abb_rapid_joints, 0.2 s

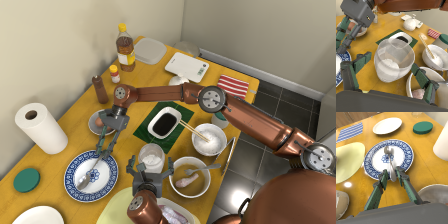R joints 105 37 -117 39 3 65 -97, 843 -6 42, 1 77 -64, 100 -1 0, 31. L joints 104 66 -94 129 45 -22 53, 633 -54 99, 34 -74 -57, -91 -42 0, 128. Torso joints 171. Camera 452 228 928, 23 -51 -83, -89 -46 4
T_ROB_R: MoveAbsJ [104.5,36.8,-116.8,38.8,2.9,64.8,-97.4], vmax, fine, tool0;
T_ROB_R: g_MoveTo 30.7;
T_ROB_L: MoveAbsJ [104.0,66.3,-94.1,128.9,45.4,-22.5,52.7], vmax, fine, tool0;
T_ROB_L: g_MoveTo 127.8;
Set_torso [170.7];

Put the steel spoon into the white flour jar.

T_ROB_R: MoveAbsJ [104.5,36.9,-116.7,39.2,2.8,64.5,-97.4], vmax, fine, tool0;
T_ROB_R: g_MoveTo 0.0;
T_ROB_L: MoveAbsJ [104.1,66.3,-94.1,128.9,45.5,-22.4,52.6], vmax, fine, tool0;
T_ROB_L: g_MoveTo 91.8;
